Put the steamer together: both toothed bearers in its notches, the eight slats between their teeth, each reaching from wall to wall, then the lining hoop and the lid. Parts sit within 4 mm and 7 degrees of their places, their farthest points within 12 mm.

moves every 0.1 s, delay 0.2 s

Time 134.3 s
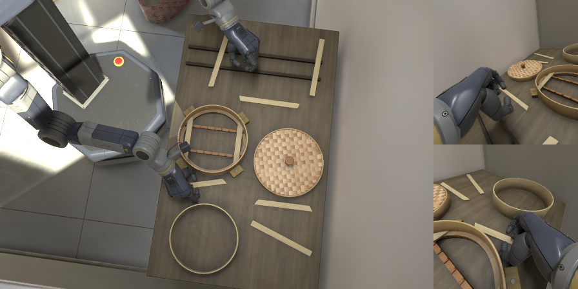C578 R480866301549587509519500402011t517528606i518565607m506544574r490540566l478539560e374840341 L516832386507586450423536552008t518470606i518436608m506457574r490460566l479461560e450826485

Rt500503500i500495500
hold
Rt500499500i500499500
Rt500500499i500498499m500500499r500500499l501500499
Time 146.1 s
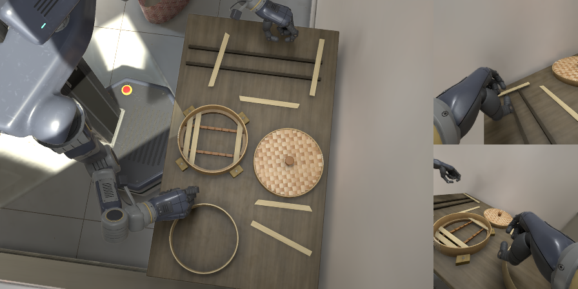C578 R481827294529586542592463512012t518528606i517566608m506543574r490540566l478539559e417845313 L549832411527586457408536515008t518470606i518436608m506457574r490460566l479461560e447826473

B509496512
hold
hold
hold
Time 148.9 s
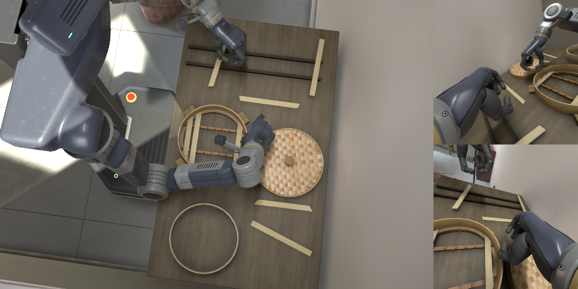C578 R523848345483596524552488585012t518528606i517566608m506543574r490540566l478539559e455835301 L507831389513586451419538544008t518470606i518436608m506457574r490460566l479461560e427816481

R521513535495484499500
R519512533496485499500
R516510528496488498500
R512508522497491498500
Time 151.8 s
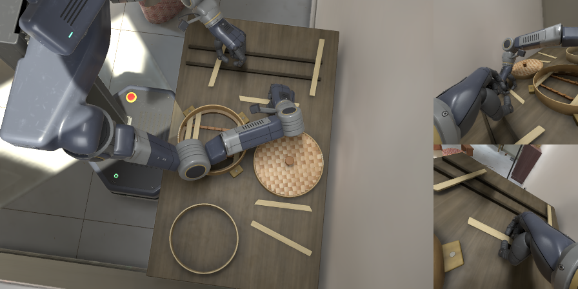C578 R538866370480598503515500599005t518531606i518559608m506543574r490540566l478539559e477820313 L507831389513586450419538544008t518470606i518436608m506457574r490460566l479461560e427816481

Rt500502499m500500497r500500497
Rm500500497l500501498
Rt500502499i501496499r500501498
R498497499500501500500
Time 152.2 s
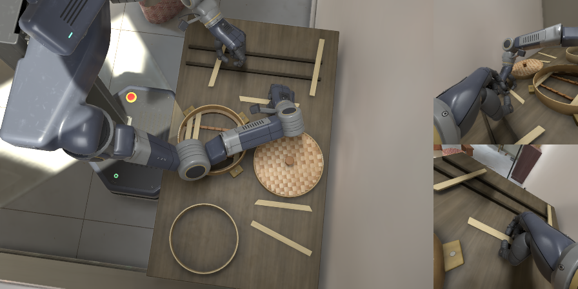C578 R538866370480598503515500599005t518532606i518560608m507544570r490540562l479540556e477820313 L507831389513586450419538544008t518470606i518436608m506457574r490460566l479461560e427816481

R497494498500502500500
R494491496499505500500
R490488494499508501500
R486486492498511501500
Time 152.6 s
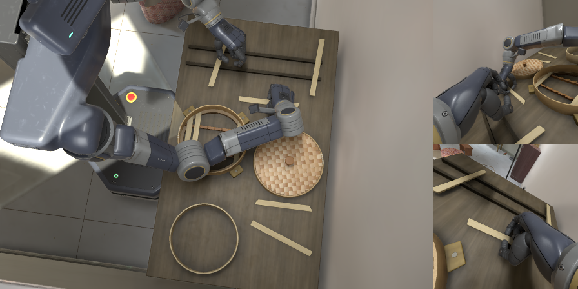C578 R536863369480598503520501598004t518532607i518560609m507543568r490541561l479540555e475822312 L507831389513586450419537544008t518470606i518436608m506457574r490460566l479461560e427816481

R483484490497514501500
R480484489497516501500
R478484488497517501500
R477485488497518502500
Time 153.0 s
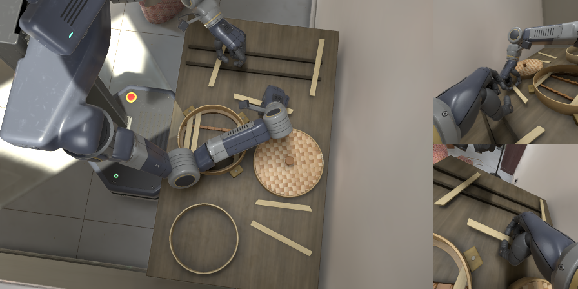C578 R530858365479598504538505592004t518532607i518560609m507543568r490541561l479540555e467829307 L507831389513586450419538544008t518470606i518436608m506457574r490460566l479461560e427816481

R478485488497518503500
R478485487497518503500e483510494
R478485487497518503500
R478486487497518503500
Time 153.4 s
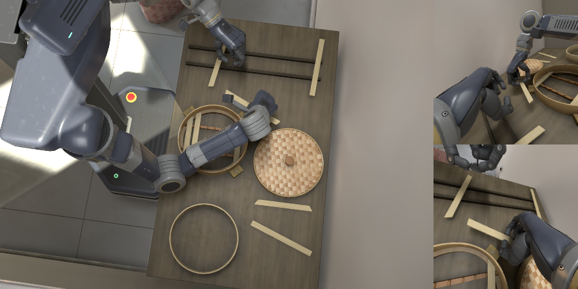C578 R521851360477597505562510578004t518532607i518560609m507543568r490541561l479540555e457835305 L507831389513586450419537544008t518470606i518436608m506457574r490460566l479461560e427816481

R478487487497518503500
R477489487497518503500
R476492486498518503500
R476496486498517504500
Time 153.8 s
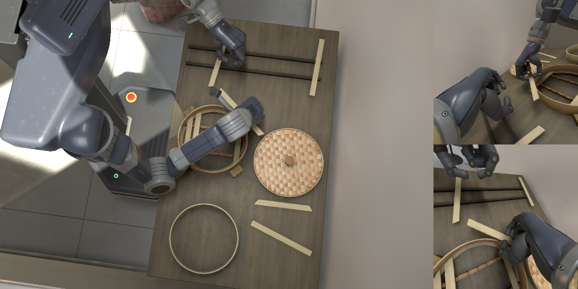C578 R511846354476597508581516557004t518532607i518560609m507543568r490541561l479540555e450839305 L507831389513586450419538544008t518470606i518436608m506457574r490460566l479461560e427816481

R475498485498517504500
R475500485498518504500
R474501485499518504500
R474501485499518504500
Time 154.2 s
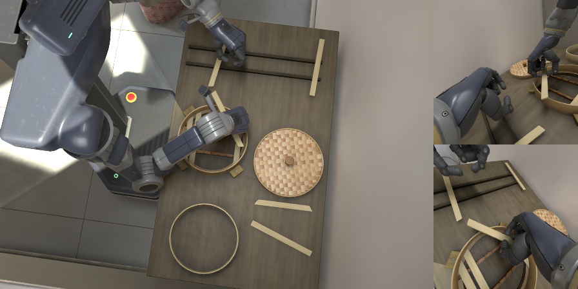C578 R500844348473595513592521532004t518532607i518560609m507543568r490541561l479540555e440843307 L507831389513586450419537544008t518470606i518436608m506457574r490460566l479461560e427816481

R475501485499518504500
R476502486499517504500
R478503487499516504500
R482505489500514503500
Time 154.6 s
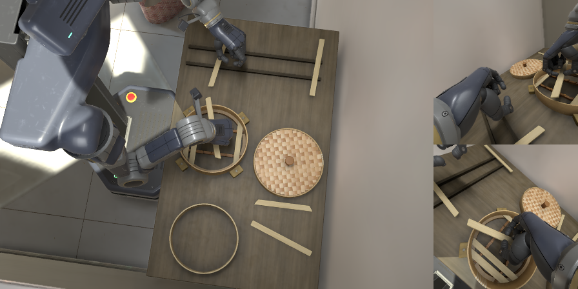C578 R490845341472594520596527506004t518532607i518560609m507543568r490541561l479540555e428845312 L507831389513586450419537544008t518470606i518436608m506457574r490460566l479461560e427816481

R487506492500511502500
R492505495500508502500
R495504497500505501500
hold
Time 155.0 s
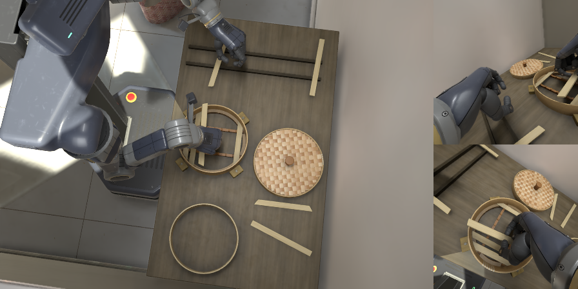C578 R484847338473593525595531489004t518532607i518560609m507543568r490541561l479540555e419846315 L507831389513586450419538544008t518470606i518436608m506457574r490460566l479461560e427816481

hold
hold
R499504500
R499509499
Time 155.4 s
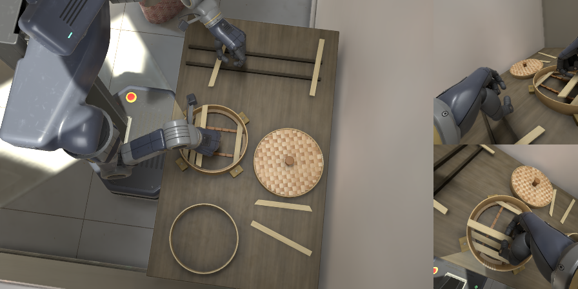C578 R484848338473593525594531487004t518532607i518560609m507543568r490541561l479540555e418846316 L507831389513586450419537544008t518470606i518436608m506457574r490460566l479461560e427816481

R499516499501501499500
R498521499
R497521500
R497518500
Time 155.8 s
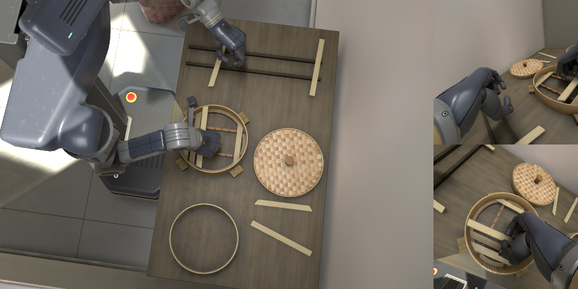C578 R483855338474593526594530487004t518532607i518560609m507543568r490541561l479540555e410845320 L507831389513586450419538544008t518470606i518436608m506457574r490460566l479461560e427816481

R498513499
R499508499
R500504500
Rt500501499i500497498
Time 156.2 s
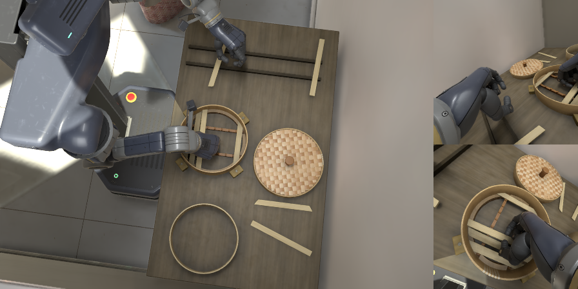C578 R483861338474593526594530487004t518532607i518560609m507543568r490541561l479540555e404844323 L507831389513586450419537544008t518470606i518436608m506457574r490460566l479461560e427816481

Rt500501500i500499500
R500499499t500499500i500501500
Rt500497500i500502500
Rt500496500i500504500
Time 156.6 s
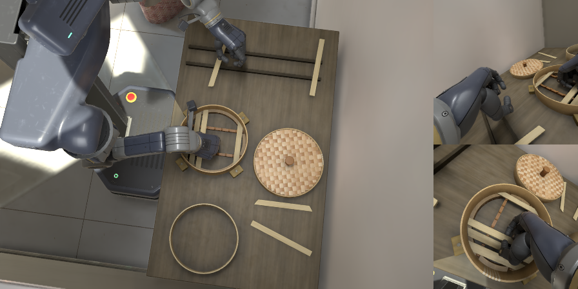C578 R483861338474593526594530487005t518532607i518560609m507543568r490541561l479540555e404844323 L507831389513586450419538544008t518470606i518436608m506457574r490460566l479461560e427816481

R499500500t500498500i500504500m500500502r500500501l500500501
Rt500501500m500500504r500500502l500499502
Ri499501499m500500504l500499503
Rm500500503r500500502
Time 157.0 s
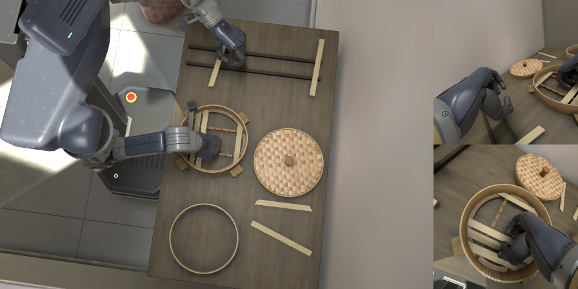C578 R483861338474593526594530486009t518529607i518564609m507543570r490541562l479540556e404844323 L507831389513586450419538544008t518470606i518436608m506457574r490460566l479461560e427816481

Rm500500502r500500502l500500502
hold
R499499499t500495500i500504500r500500502
R499496499t499488501i499512500
R500492499500499499500t497484507i498520509r500499501
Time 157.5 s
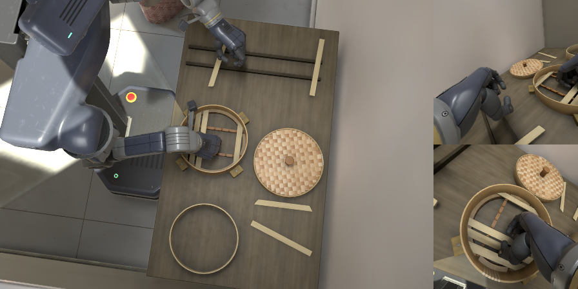C578 R483861338474593526594530487009t518530607i517565608m507543574r490541565l478540559e404844323 L507831389513586450419538544008t518470606i518436608m506457574r490460566l479461560e427816481

R504488496499496499500t496481513i498515512m500500501
R508485492499494499500t497487511
R516482486498492499500i500505505
R522480481498489498500i500503502
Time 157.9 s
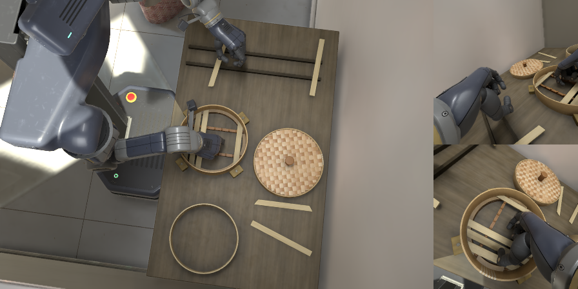C578 R485856336474594524595529491039t514509618i515584619m507543574r490540566l478540559e410845320 L507831389513586450419538544008t518470606i518436608m506457574r490460566l479461560e427816481

R529482476498487498500t501499501
R534484472497486498500
R536486469497486497500t501499500
R537487468497486496500
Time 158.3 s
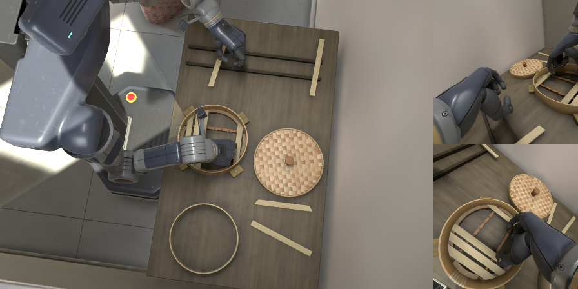C578 R498849326473595515596526508043t514507620i515587621m507543575r490540566l478540559e431845310 L507831389513586450419538544008t518470606i518436608m506457574r490460566l479461560e427816481

R537489468498485496500e533485472
R537492467498485496500
R537496467497486496500
R538499468498486496500
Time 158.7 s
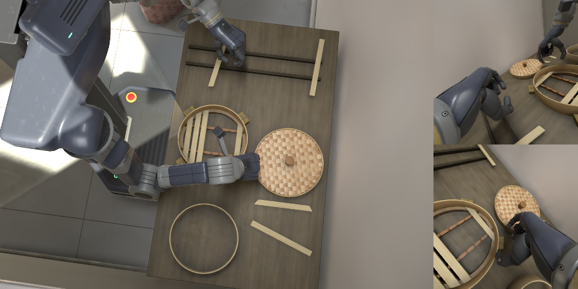C578 R515844311475597506593522529044t515506620i515587621m507543575r490540566l478540559e446838298 L507831389513586450419538544008t518470606i518436608m506457574r490460566l479461560e427816481

R538503468498486495500
R537506468498486495500
R537508468498486495500
R537509468499486495500
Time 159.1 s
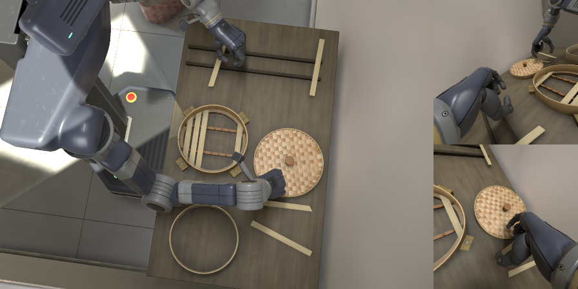C578 R533845297480598498586518548044t515506620i515587621m507543575r490540566l478540559e457830290 L507831389513586450419538544008t518470606i518436608m506457574r490460566l479461560e427816481

R534511471499486495500
R530511474499487495500
R524511479499489496500
R518510485499492497500
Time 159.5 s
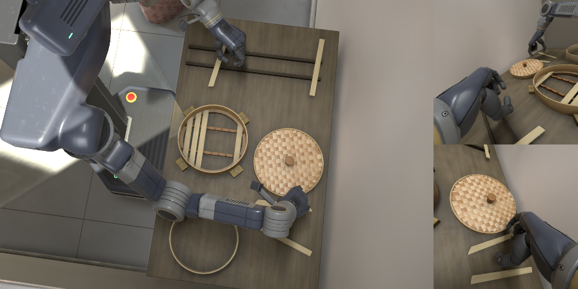C578 R549850284488599494575514565044t515506620i515587621m507543575r490540566l478540559e467819284 L507831389513586451419538544008t518470606i518436608m506457574r490460566l479461560e427816481

R510508492499494497500
R505505496499496498500
hold
hold
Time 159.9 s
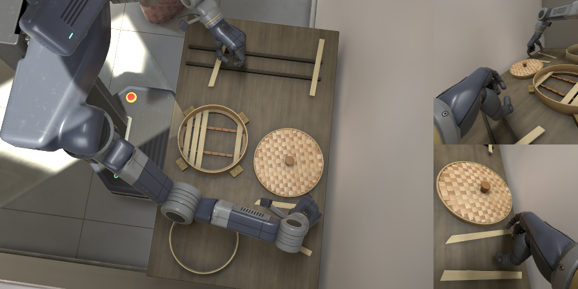C578 R555854279492599492568512572044t515506620i515587621m507543575r490540566l478540559e472814283 L507831389513586450419538544008t518470606i518436608m506457574r490460566l479461560e427816481

R499500500
hold
hold
R499502502
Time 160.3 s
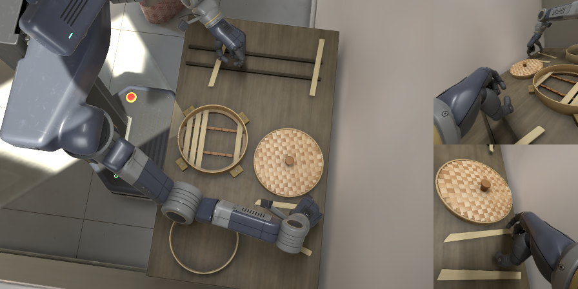C578 R555854279492599491568512572044t515506620i515587621m507543575r490540566l478540559e472814283 L507831389513586451419537544008t518470606i518436608m506457574r490460566l479461560e427816481

R499506503
R499510505
R500512505
R500513503
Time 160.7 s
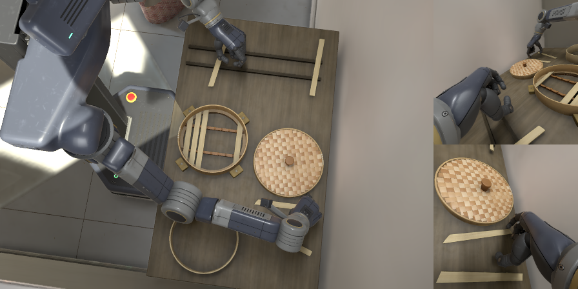C578 R555857280492599491568512572044t515506620i515587621m507543575r490540566l478540559e471815284 L507831389513586451419537544008t518470606i518436608m506457574r490460566l479461560e427816481

R499511501
R498506497
R498502492
R498500489
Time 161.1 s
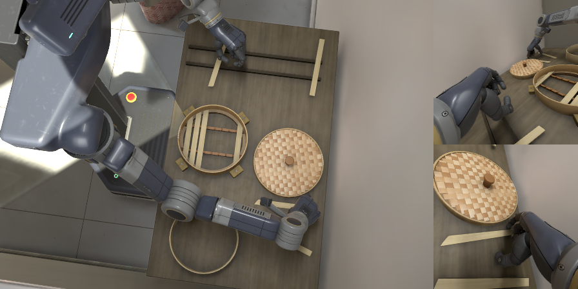C578 R555861280492599491568512572044t515506620i515587621m507543575r490540566l478540559e471816284 L507831389513586450419537544008t518470606i518436608m506457574r490460566l479461560e427816481

R497500489
R497500489
R497500488
R497500488
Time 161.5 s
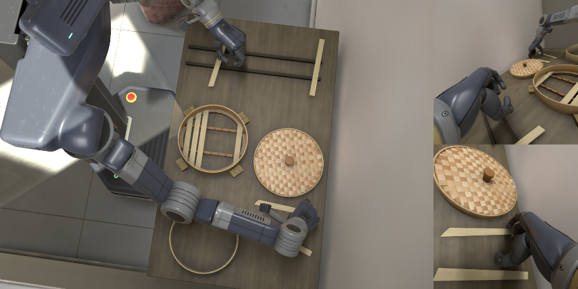C578 R554862275492599491568512572044t515506620i515587621m507543575r490540566l478540559e471814283 L507831389513586450419538544008t518470606i518436608m506457574r490460566l479461560e427816481

R497500489
R498500489500499500500
R498500488i499500500
R497500488
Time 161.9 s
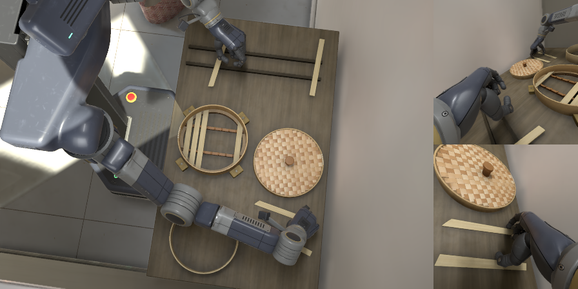C578 R554862270492599492568512573044t515506620i515588621m507543575r490540566l478540559e472812281 L507831389513586450419538544008t518470606i518436608m506457574r490460566l479461560e427816481

R497499489
R497498490
R498495491t500502498i500495494
R498490495t501510489i502488486
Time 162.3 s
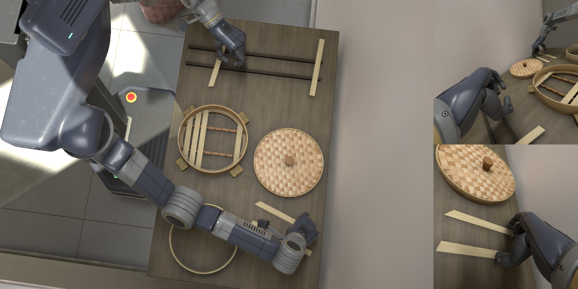C578 R553861265492599492568512573044t515506620i514588621m507543575r490540566l478540559e472809279 L507831389513586451419537544008t518470606i518436608m506457574r490460566l479461560e427816481

R498486499t501512487i502489488
R497488504500499499500t501510489i502490493
R495493507501497499500t501508495i501491498
R493498509502496499500t501510499i500494500
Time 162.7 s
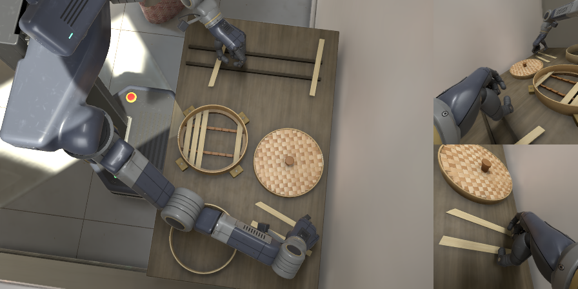C578 R553857264493599491567511573026t516518608i516575608m507543575r490540566l478540559e472809278 L507831389513586451419537544008t518470606i518436608m506457574r490460566l479461560e427816481

R493500509502496498500i501495500
R493501509502496498500t500498500i500499500m500500499
R493501510502495499500t500496499i501498499m500500497r500501498l501500499
R493501510502495499500t500500499i500498500m499500500r499500500l501499501
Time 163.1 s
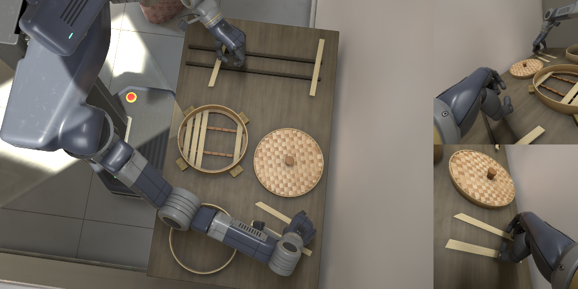C578 R550857268495600494563508577014t517526607i517568608m507543574r490540566l478540559e469813279 L507831389513586451419537544008t518470606i518436608m506457574r490460566l479461560e427816481

R493501511502496498500m500500501
R493500510502496498500t501504500r500500501
R493501510502496499500t500501500i500498499
R493501509502496499500t500501500i500497499m500500498r500501498l500501498
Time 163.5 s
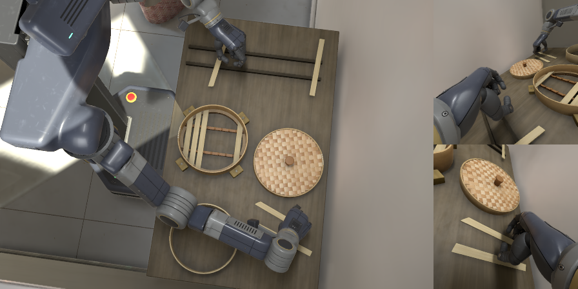C578 R547857273498600497557504582013t517526606i517566608m506543574r490540566l479539560e467816280 L507831389513586451419537544008t518470606i518436608m506457574r490460566l479461560e427816481

R493501509502496499500t500499500i500499500m499500500r499500500l500501500
R495500507502496499500t500502500i500498500m500500498r500500499l500501498
R496500505i500502500m500500501r500500501l500500501
R497500503501499500500
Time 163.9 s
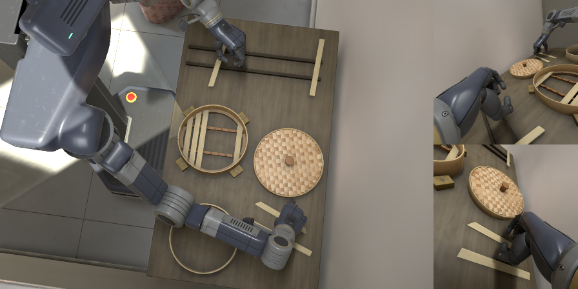C578 R545858277500600500552500585011t517527606i518564607m506543573r490540565l479540559e465819281 L507831389513586451419537544008t518470606i518436608m506457574r490460566l479461560e427816481

Ri500502500r500500501
hold
hold
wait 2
R499499501
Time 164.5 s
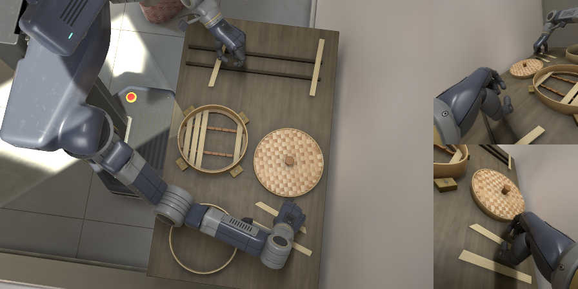C578 R545858277500600500552500586011t517529606i518566607m506543574r490540566l479539560e465819281 L507831389513586451419537544008t518470606i518436608m506457574r490460566l479461560e427816481

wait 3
R500502500
R502505499
R502510498500499499500
R502513499
R500513500
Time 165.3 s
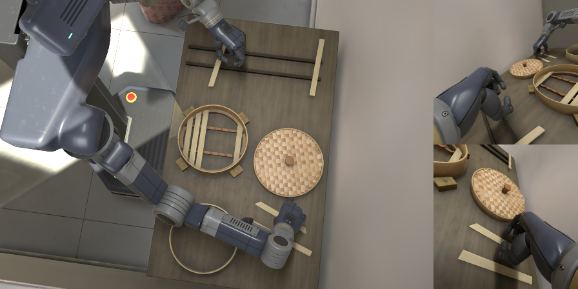C578 R545860277500600500552500586011t517529606i518566607m506543574r490540566l479539560e466819281 L507831389513586451419537544008t518470606i518436608m506457574r490460566l479461560e427816481

R499510500
R499507500
R499504500
hold
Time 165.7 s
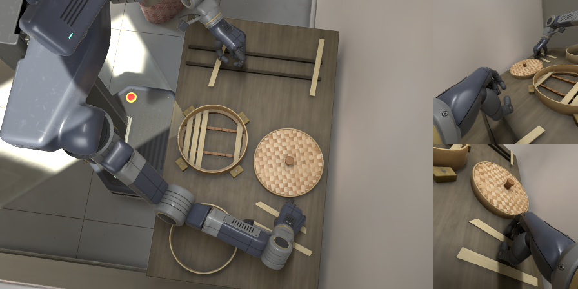C578 R546865277500600500551500586011t517529606i518566607m506543574r490540566l479539560e466819282 L507831389513586451419537544008t518470606i518436608m506457574r490460566l479461560e427816481

R499500500
Rt500504500i500496500
hold
Rt500504500i500495500
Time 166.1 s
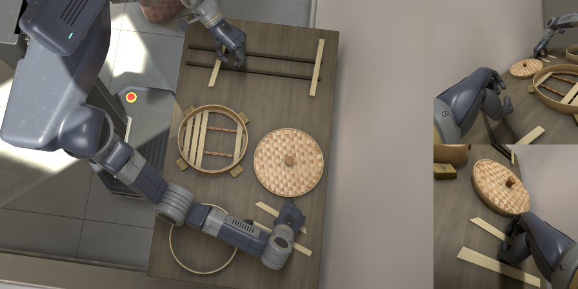C578 R546866277500600500551500586008t517530606i518564607m506543574r490540566l479539560e466819282 L507831389513586451419537544008t518470606i518436608m506457574r490460566l479461560e427816481

Ri500495500
Rt500502500
Rt500498500i500499500
Rt500499499i500499499m500500498r500500498l500500498
Rt501500499m500500497r500500497
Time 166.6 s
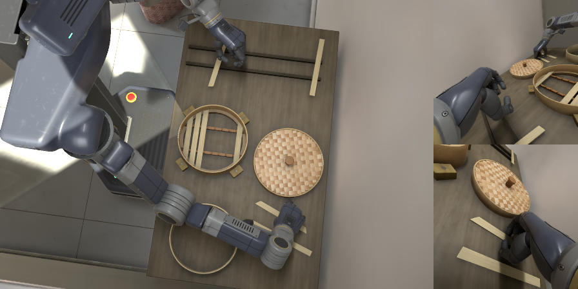C578 R546866277501600500551500586005t517532606i518561608m506543574r490540566l479539560e466819282 L507831389513586450419538544008t518470606i518436608m506457574r490460566l479461560e427816481

Rt501502499i501497499m500500497l501500497
Rm500500497r500500497
Rl501501498
R499499501m500501498r500501498l500501498
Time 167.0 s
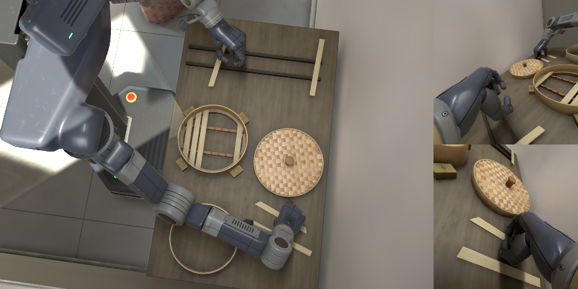C578 R546866277501600500551500586004t518532606i519560608m506543570r490540562l479539557e466819282 L507831389513586451419537544008t518470606i518436608m506457574r490460566l479461560e427816481

R498497502
R497494503500502500500
R494489507501505499500e489510500
R490485513502508499500
